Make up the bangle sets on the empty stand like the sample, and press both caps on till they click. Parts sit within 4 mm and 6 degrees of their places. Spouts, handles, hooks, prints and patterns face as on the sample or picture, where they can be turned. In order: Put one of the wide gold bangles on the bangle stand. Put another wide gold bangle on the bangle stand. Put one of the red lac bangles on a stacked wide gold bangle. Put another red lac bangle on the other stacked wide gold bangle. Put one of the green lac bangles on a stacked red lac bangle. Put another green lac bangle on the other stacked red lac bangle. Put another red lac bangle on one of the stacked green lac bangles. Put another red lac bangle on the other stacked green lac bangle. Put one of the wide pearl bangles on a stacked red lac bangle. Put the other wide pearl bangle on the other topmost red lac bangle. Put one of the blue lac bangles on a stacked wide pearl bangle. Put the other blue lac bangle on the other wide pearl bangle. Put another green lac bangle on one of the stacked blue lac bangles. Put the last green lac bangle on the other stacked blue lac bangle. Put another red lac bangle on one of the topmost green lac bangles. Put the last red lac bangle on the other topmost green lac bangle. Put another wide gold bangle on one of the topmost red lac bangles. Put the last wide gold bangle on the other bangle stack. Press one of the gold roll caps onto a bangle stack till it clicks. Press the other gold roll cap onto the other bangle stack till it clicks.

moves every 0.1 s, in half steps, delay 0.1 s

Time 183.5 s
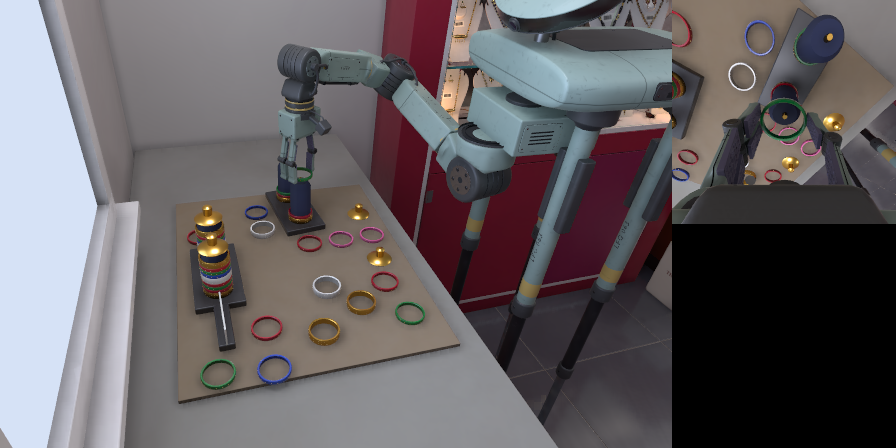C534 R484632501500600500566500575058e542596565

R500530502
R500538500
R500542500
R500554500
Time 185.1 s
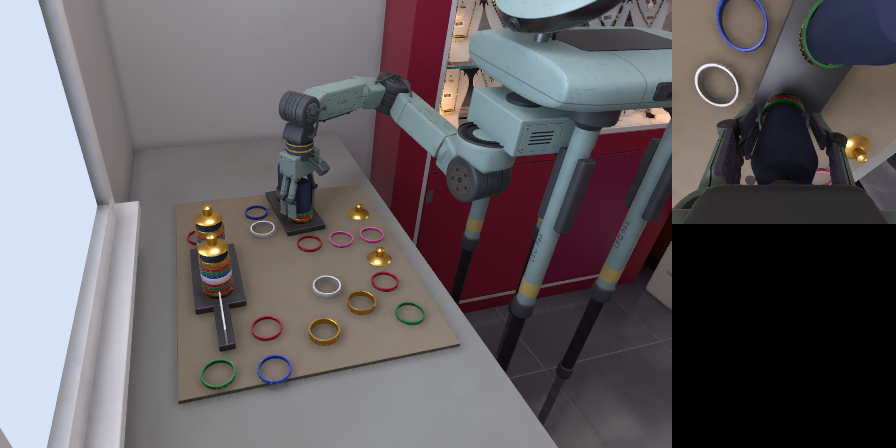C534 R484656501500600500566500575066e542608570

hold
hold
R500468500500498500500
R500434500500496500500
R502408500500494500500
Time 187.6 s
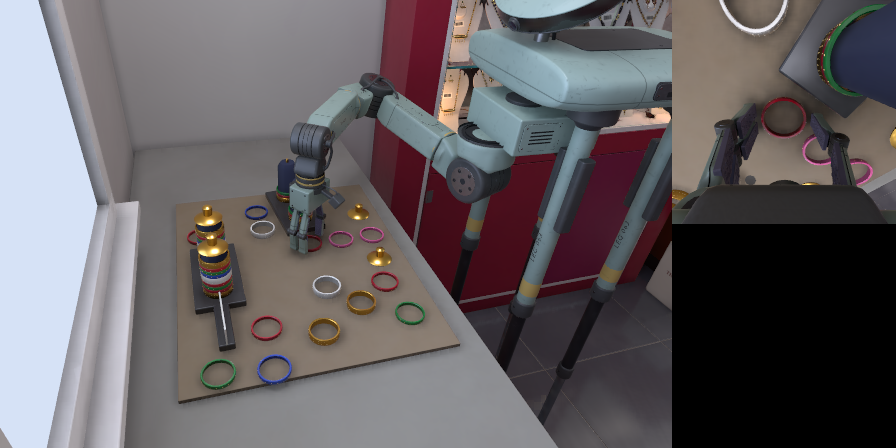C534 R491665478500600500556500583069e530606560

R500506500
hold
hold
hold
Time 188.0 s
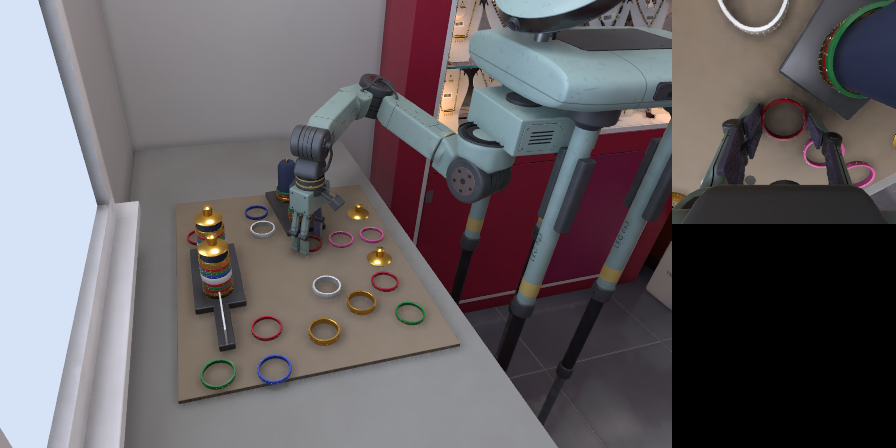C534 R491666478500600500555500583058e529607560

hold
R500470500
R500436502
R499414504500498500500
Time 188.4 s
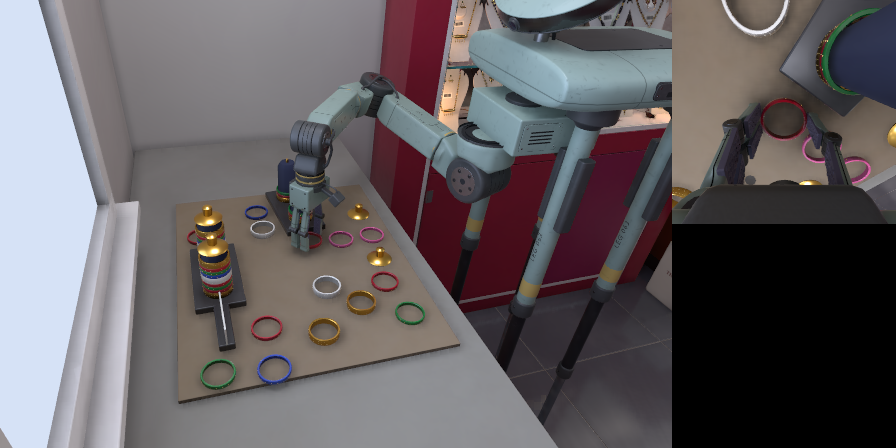C534 R491661478500600500555500583058e530606560

R497402507500494500500
R496400509500494498500
R495400515502494498500
R486420540502494500500
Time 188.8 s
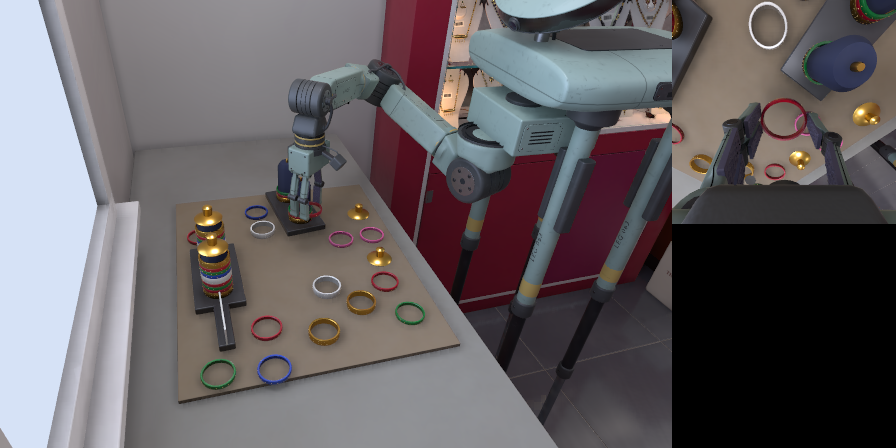C534 R490643480500600499553501585058e532598559

R478444566500494500500
R470472586500494500500
R466494596500494500500
R467502599502494500500e535514531
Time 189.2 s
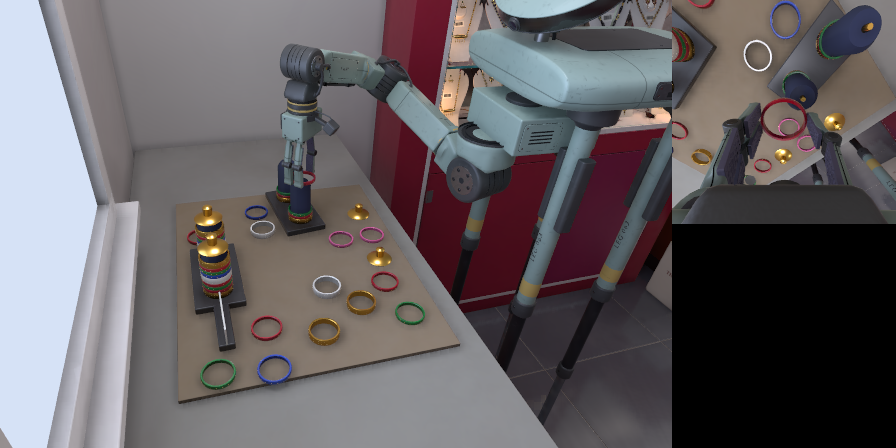C534 R486629492500600499549501587058e537596562

R467502599502494502500e546488525
R466500598502494502500e541488520
R467502593502494500500e526504517
R475508571
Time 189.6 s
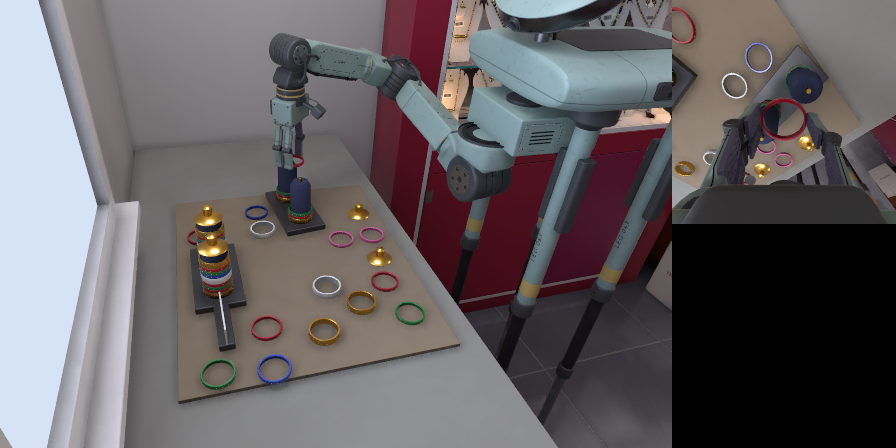C534 R477630517500600500544500590058e545597568

R485512542500498502500
R494508520
hold
hold
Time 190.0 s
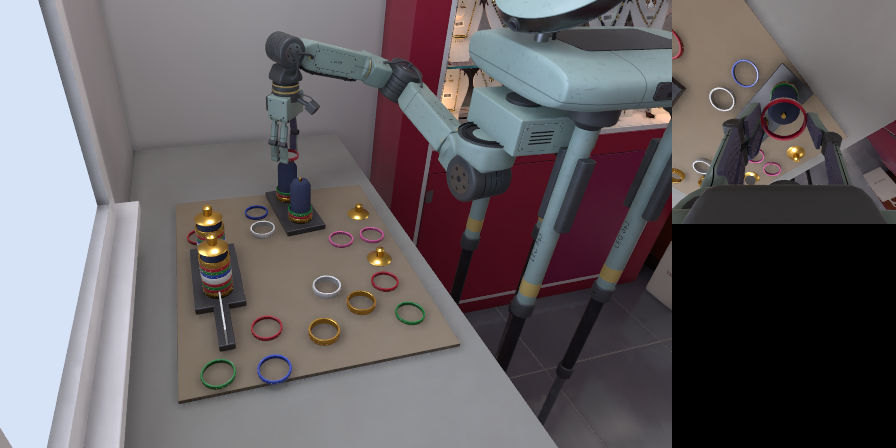C534 R475631525500600499543501590058e548599570

hold
R498514500
R498530500
R500540500
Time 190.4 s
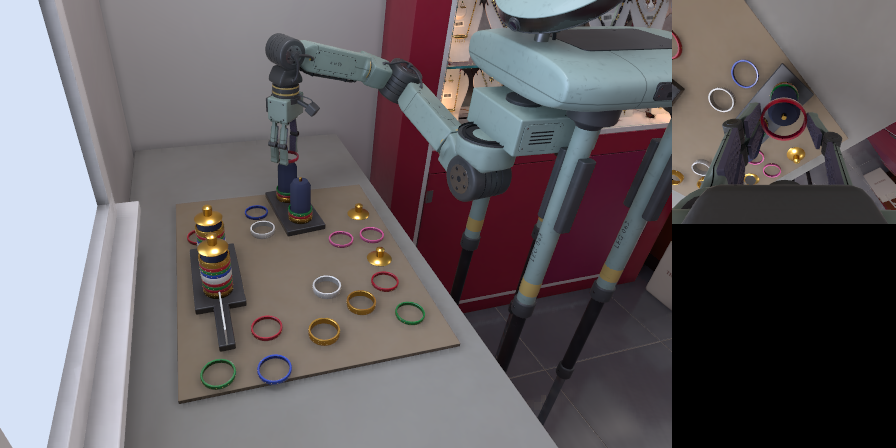C534 R474632525499600500543500590057e548600570

R500544500e510502506
R500550500e513492503
R500554500e509500504
R500558500e504520509
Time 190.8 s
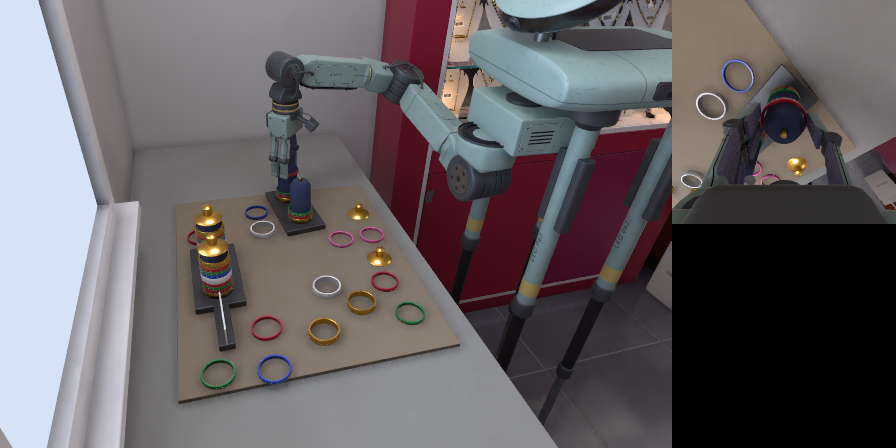C534 R474642525500600500543500590057e549601572

R500556500
R500538500
R502520500500500500512
R500506500
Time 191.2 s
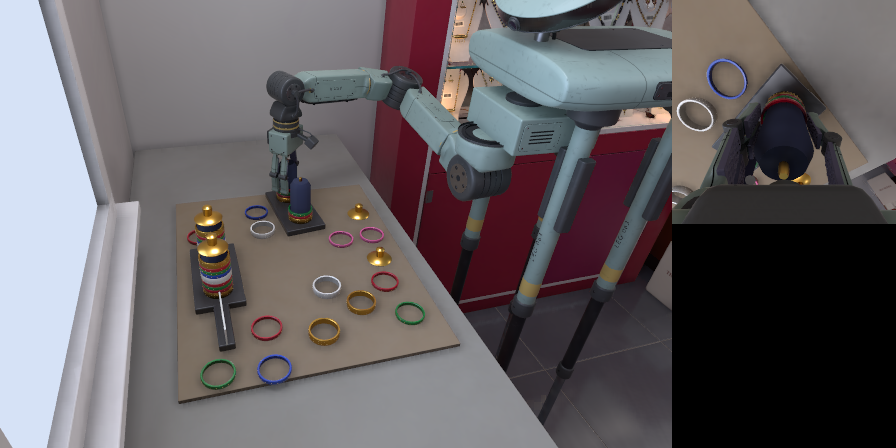C534 R474653525500600500543500590057e550605573

hold
R500500500
hold
hold
R500468500500498500500
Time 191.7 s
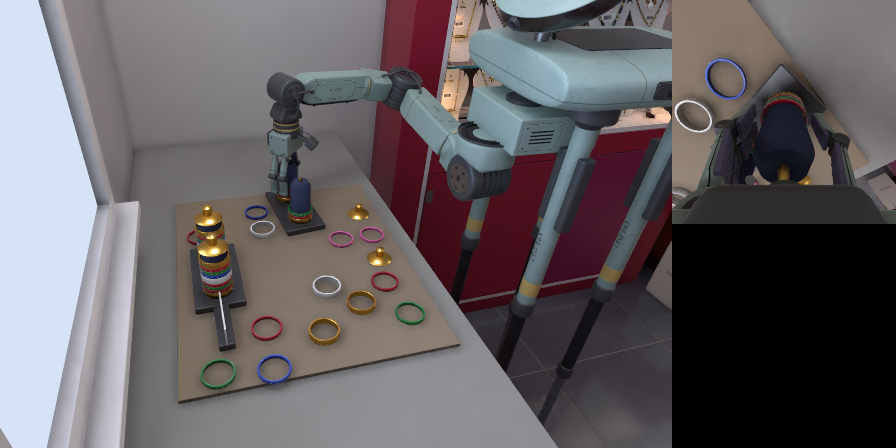C534 R474654525500600500543500590070e550606574

R500434500
R498408498502498500500
R492402492
R469424470500498498500
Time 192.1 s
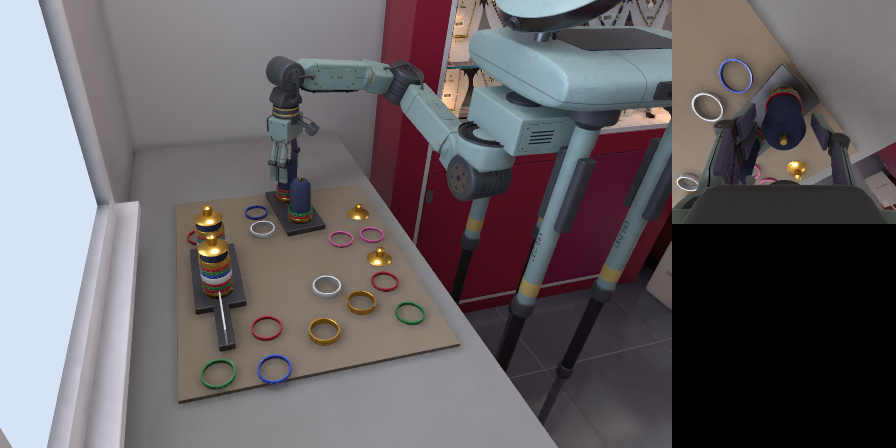C534 R474645525500600500542500591070e549600572

R442452451500496500500
R425486437500496500500
R422512433
R422534433
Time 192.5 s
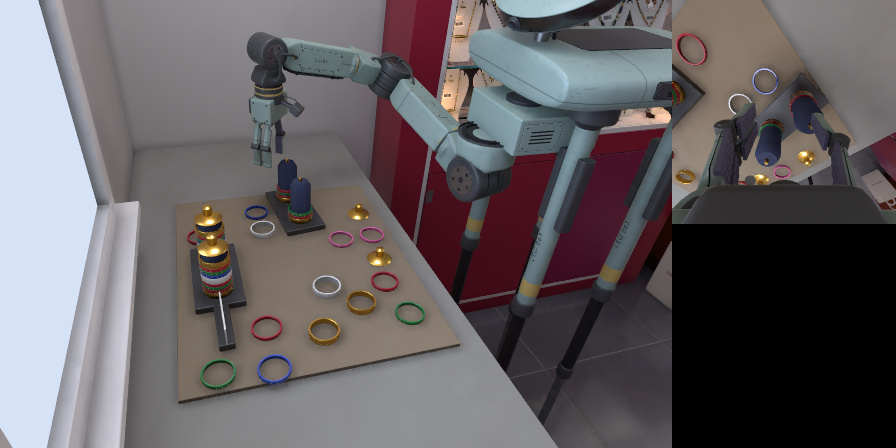C534 R464631516500600500540500592070e537594561

R424548435500498502500
R427556436
R429556438500498502500
R429556440500498502500
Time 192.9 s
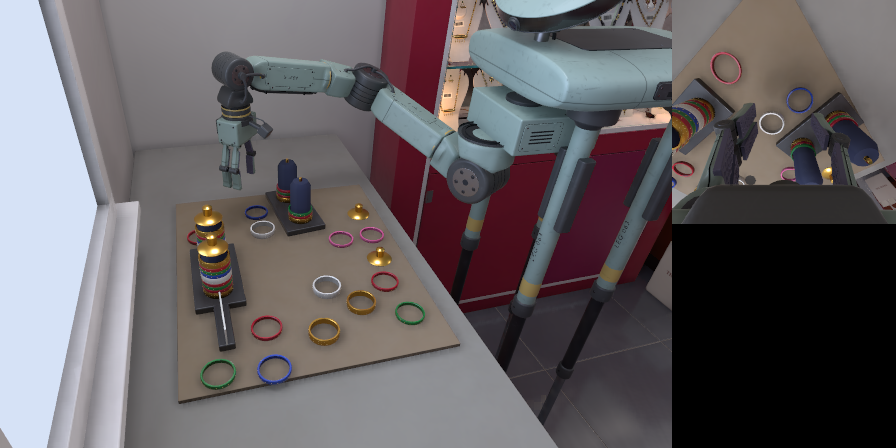C534 R447639501501600500539500592070e522598548

R427556438500498502500
R429558440500496502500
R432560441
R453550461
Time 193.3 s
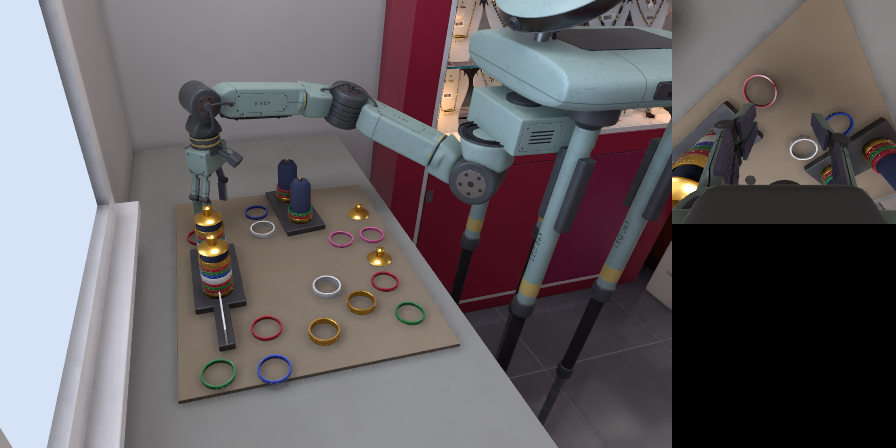C534 R432651488501600500537500593070e509605532

R475536479
R488520492
hold
hold
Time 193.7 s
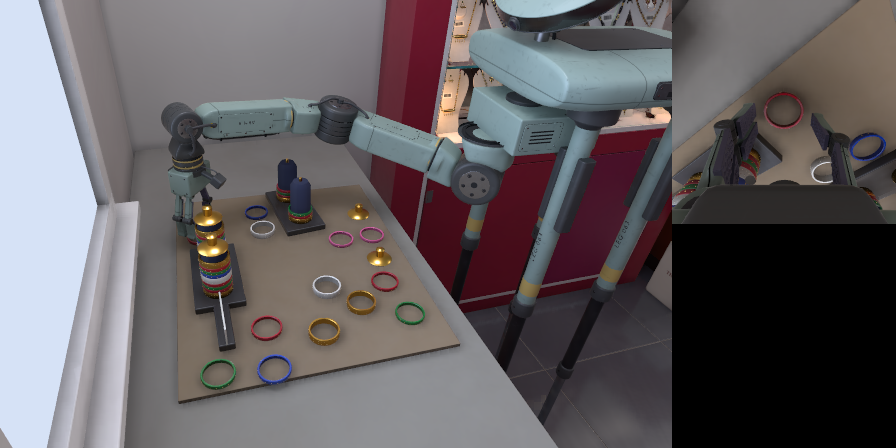C534 R425658482501600500536500593070e504610523

hold
R500522500
R500540500
R500534500
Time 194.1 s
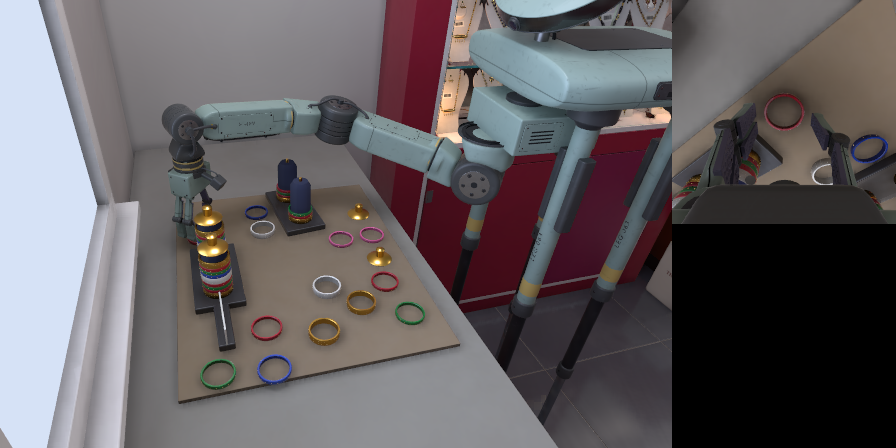C534 R425659482500600500536500593070e504610524

R500516502500500500479
R502508502
R500506500
hold
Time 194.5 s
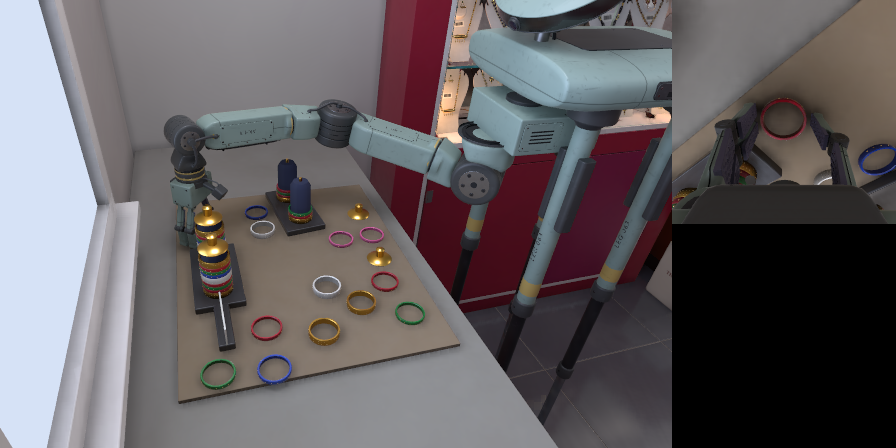C534 R425666482500600500536500593066e504613525

hold
hold
hold
hold
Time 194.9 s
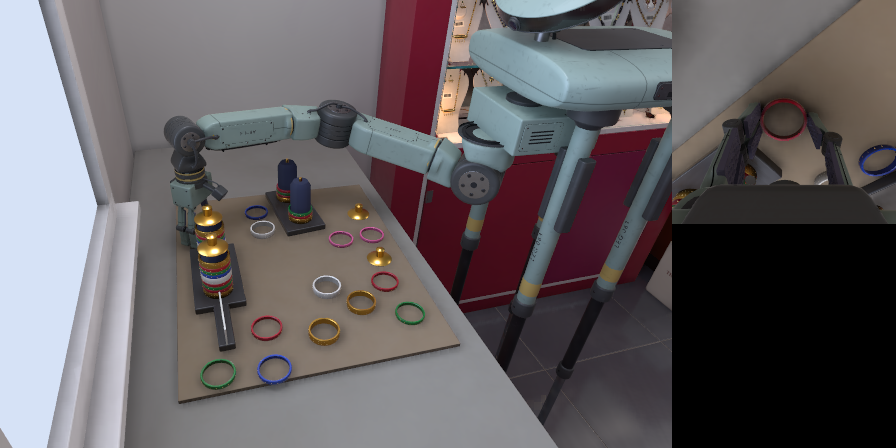C534 R425666482500600500536500593058e504613525

R502472500
R509442502
R533428511
R558434520500498500500
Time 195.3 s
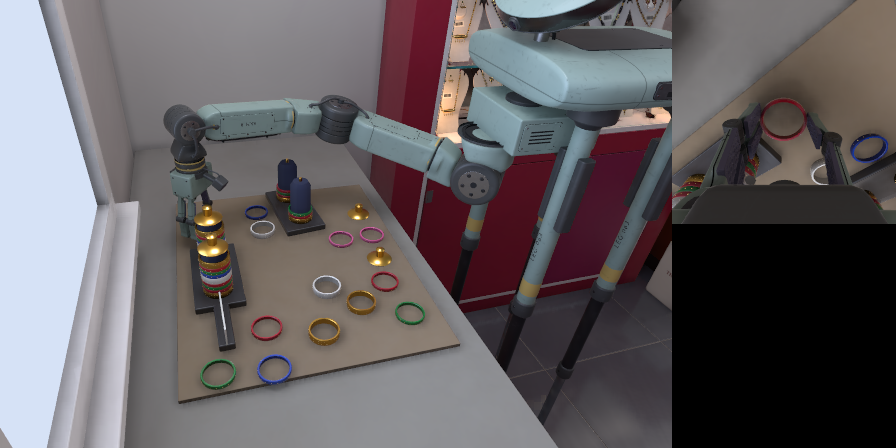C534 R427658482500600500536500593058e505610525

R575438525
R581444525500498498500
R583448525
R586448526
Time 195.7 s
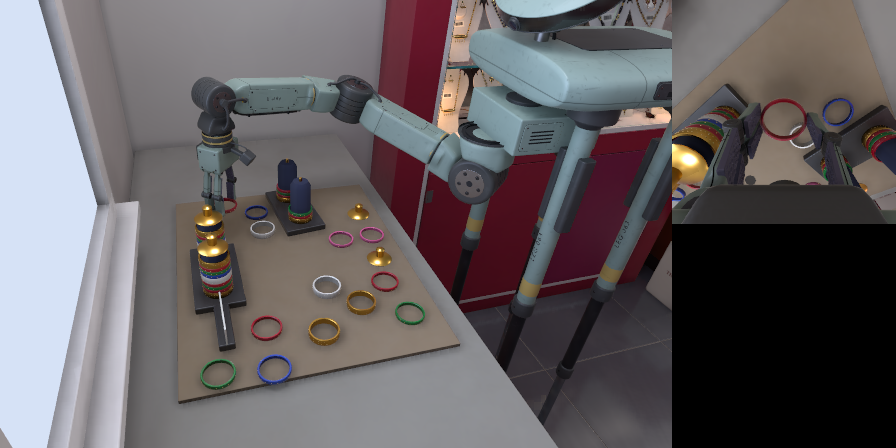C534 R443645487499600500535500594058e513602538

R584448527500498498500e556462551
R584450527e555468547
R588454526e557476547
R590462529499498496500e562480548
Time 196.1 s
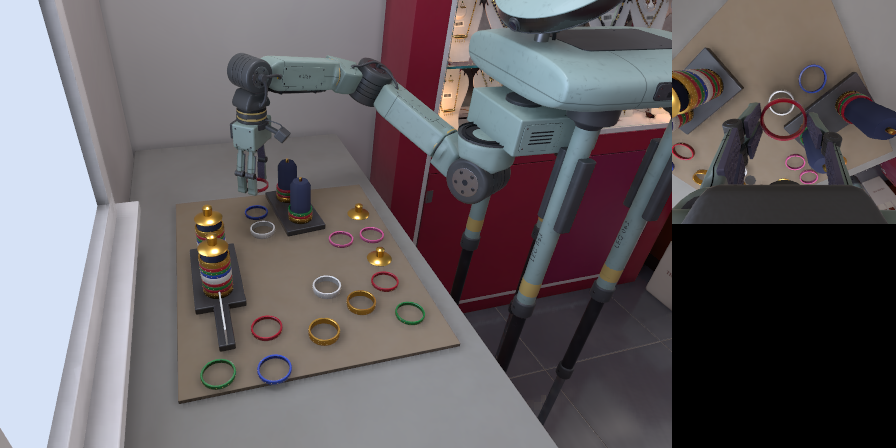C534 R461634493499600500534500594058e526595551

R593478531
R590494529500498498500
R570506521
R542510513
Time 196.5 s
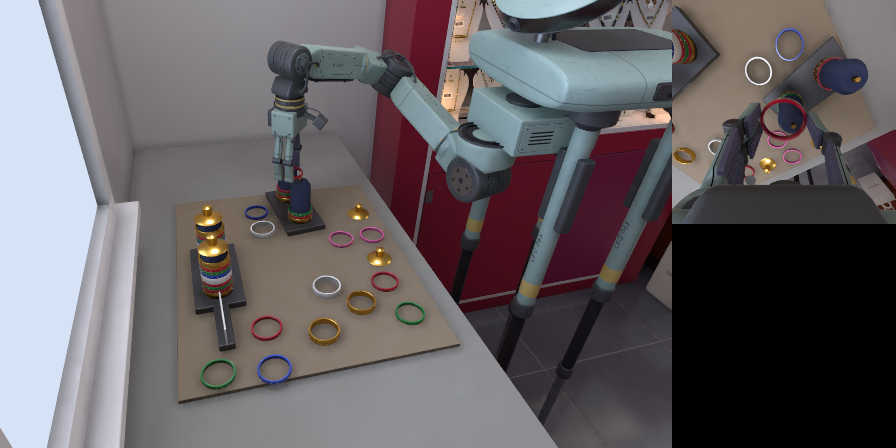C534 R478630499499600500533501594058e540592562

R519510504
R506504501
hold
hold
R498516502
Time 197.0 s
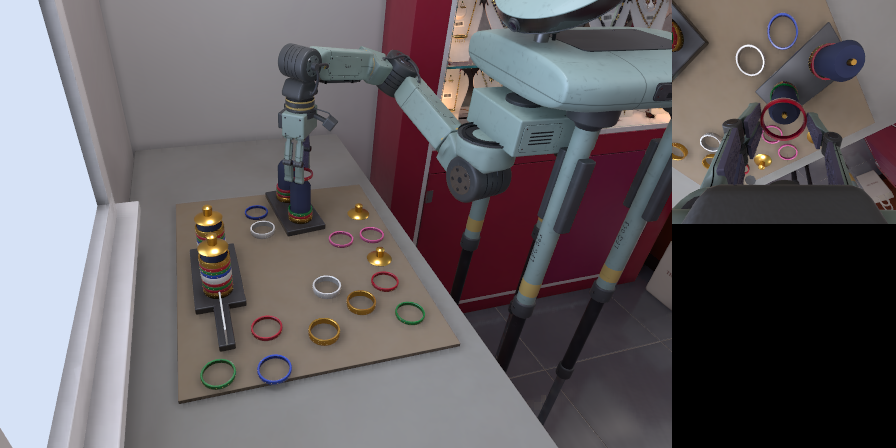C534 R484631501500600500533500594058e544593565

R498530502
R500540500
R500544500
R500548500
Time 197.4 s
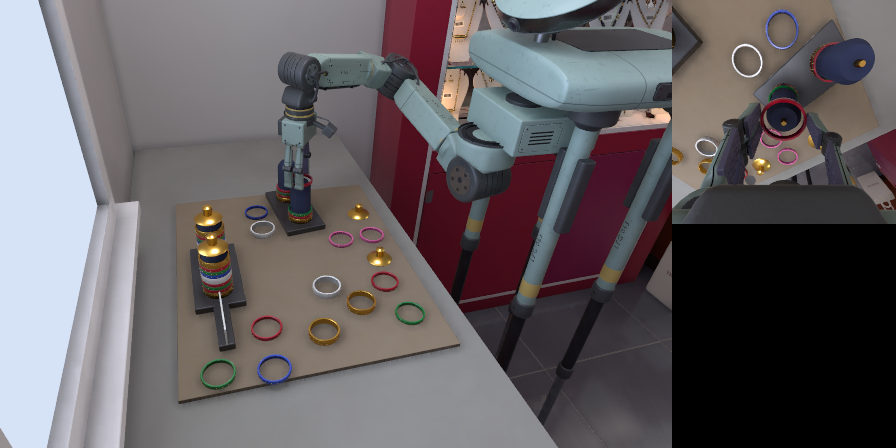C534 R484637501500600500533500594058e543596566

R500554500
R500558500
R500554500
R500538500
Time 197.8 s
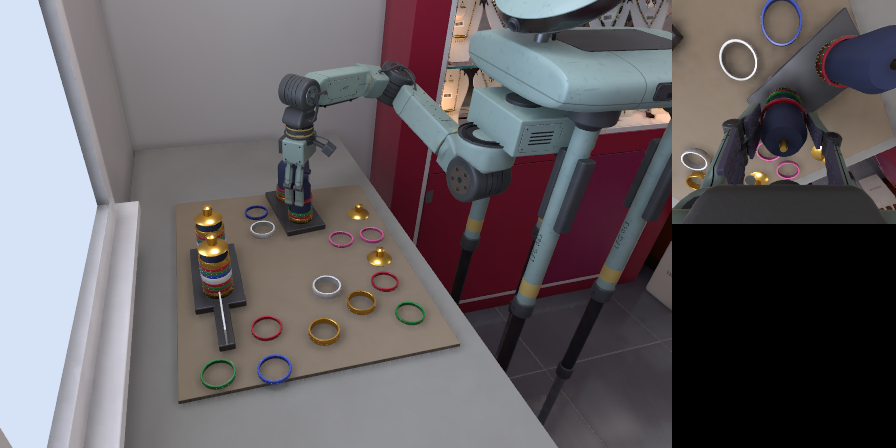C534 R484649501500600500533500594058e543602568

R500520500500500500511
hold
R500502500
R500500500
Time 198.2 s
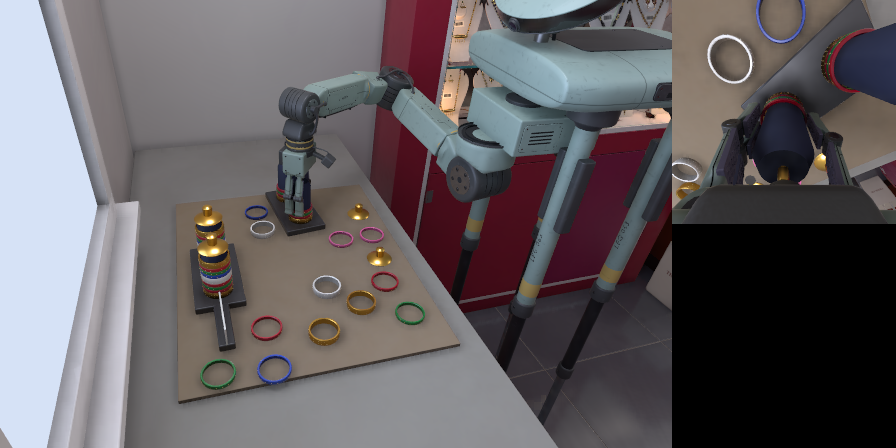C534 R484654501500600500533500594062e543604569

hold
hold
R500468500
R500434500e504462489
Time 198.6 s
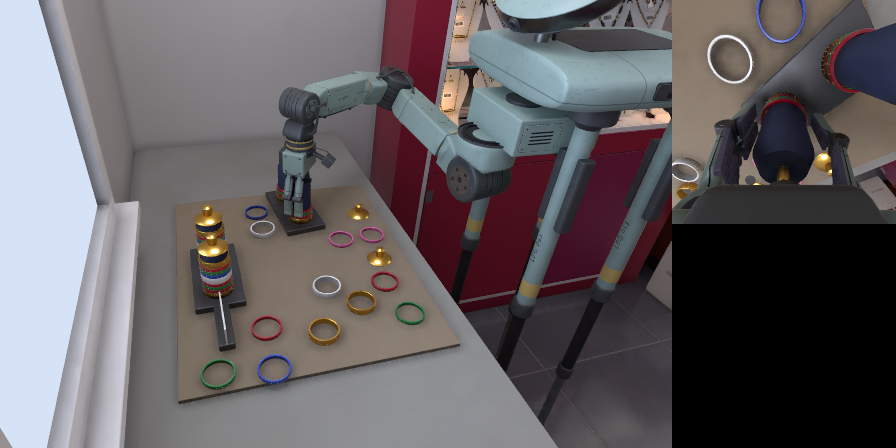C534 R484654501500600500533500594069e543604569

R500408500
R495404497
R468418485
R438446469
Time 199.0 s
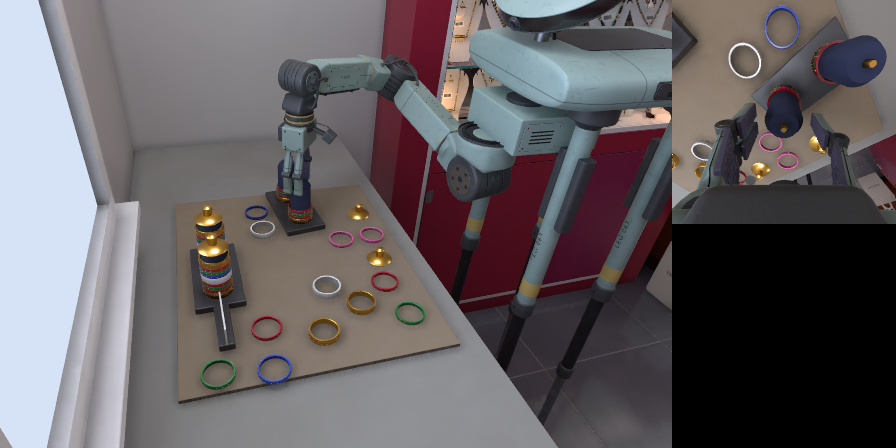C534 R484639501500600500533500594069e543596566

R417484459
R417520459
R436560469
R461592482
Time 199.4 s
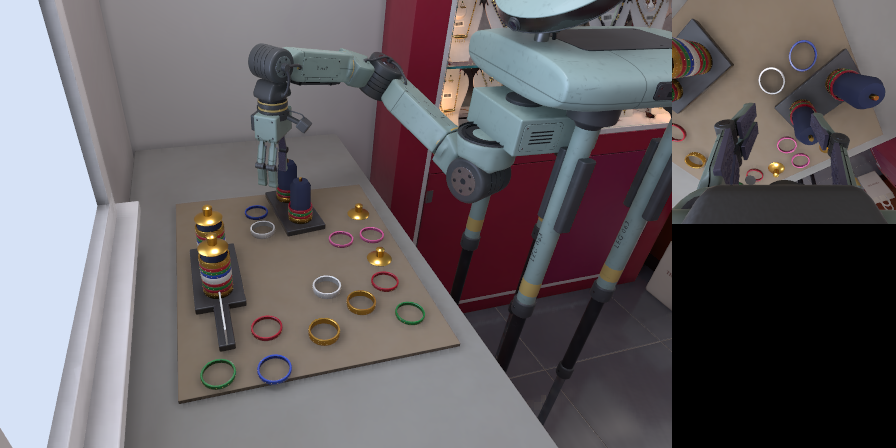C534 R468631493501600500533500594069e530593555

R476608491
R484604493e487542507
R491580496
R497550497
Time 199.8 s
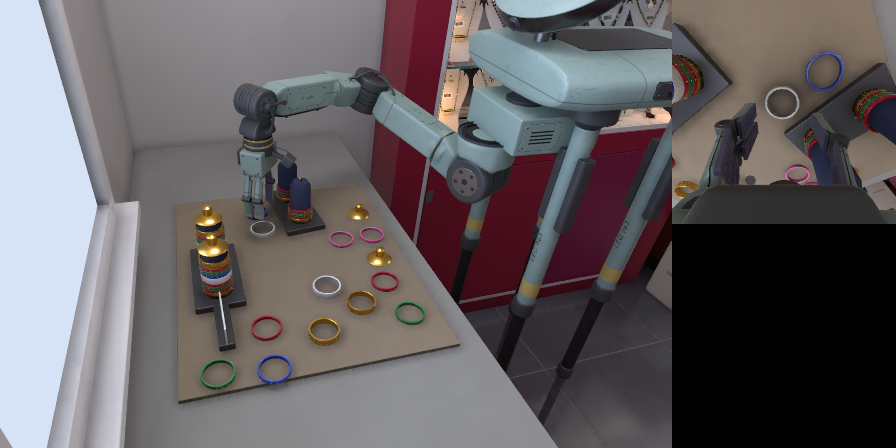C534 R462652490501600500533500594069e525602554

R500522498
R500506500
hold
hold
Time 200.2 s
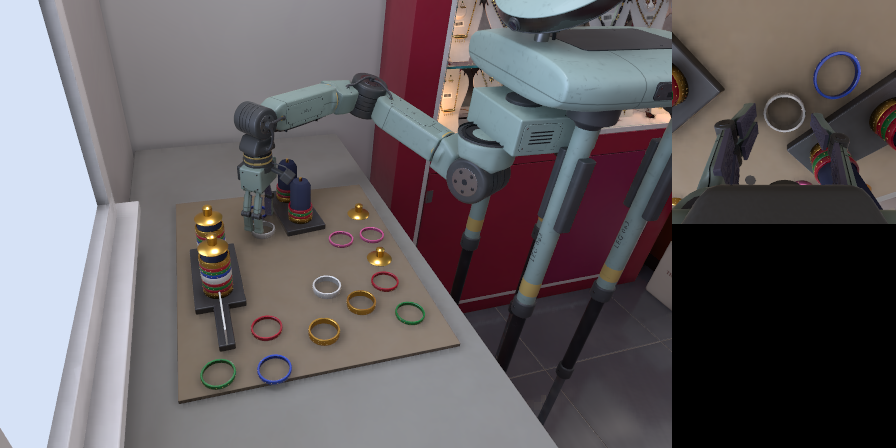C534 R462659490500600500533500594069e524605554

R500518502
R500534502
R500530500
R500514500500500500479
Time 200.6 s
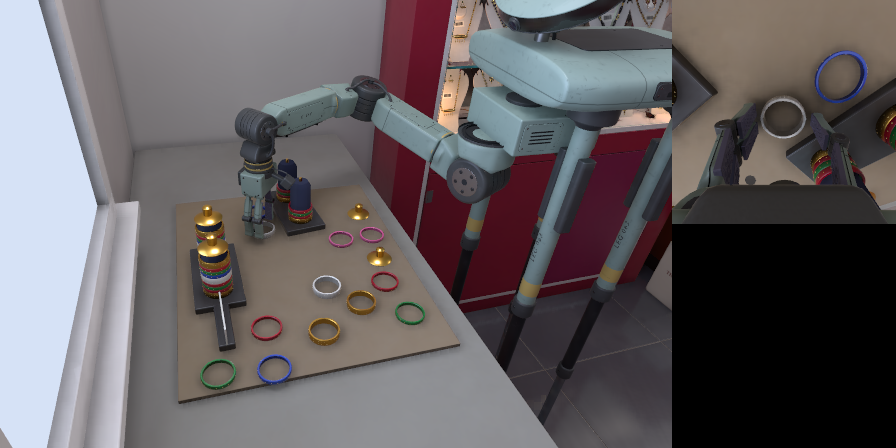C534 R462664490500600500533500594069e524607555

R500508500
R500506500
hold
hold
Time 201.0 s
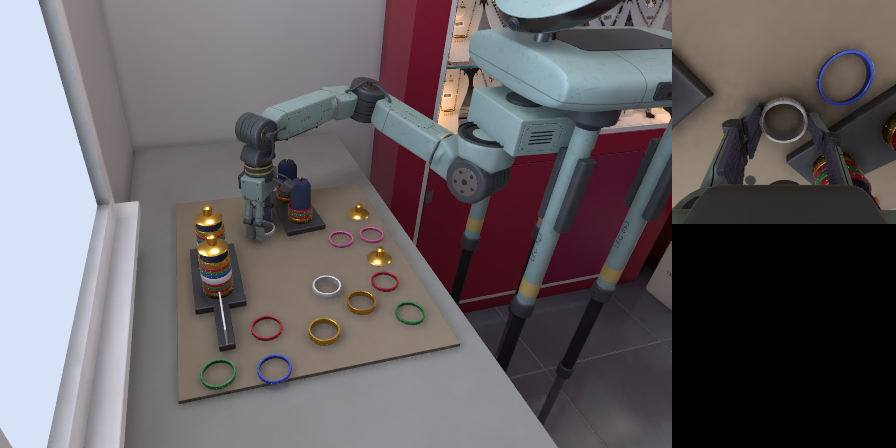C534 R462665490500600500533500594058e524608555

hold
hold
R500472502
R501440504
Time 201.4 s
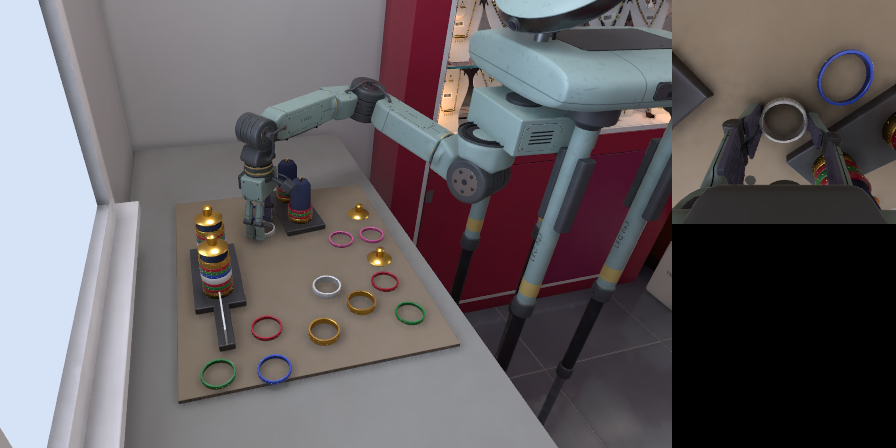C534 R462665490500600500533500594058e524608555

R504416507
R506410511
R505404515
R507406521
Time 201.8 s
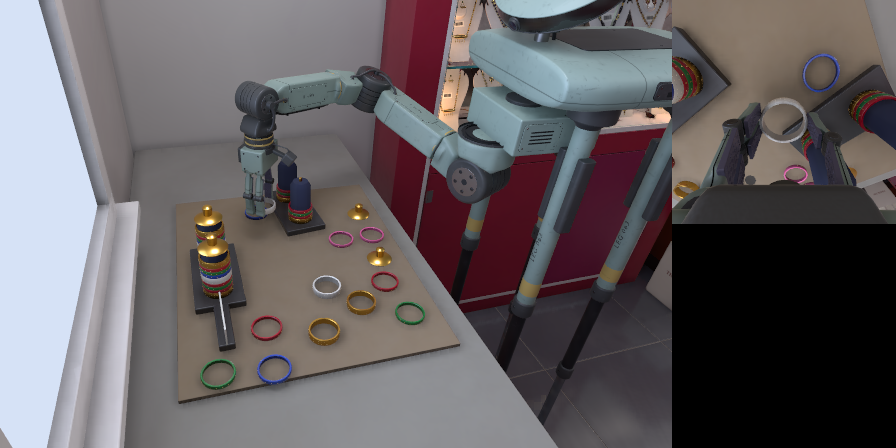C534 R463646492500600500533500594058e526601555

R515420540
R522444561
R527466578
R533482587
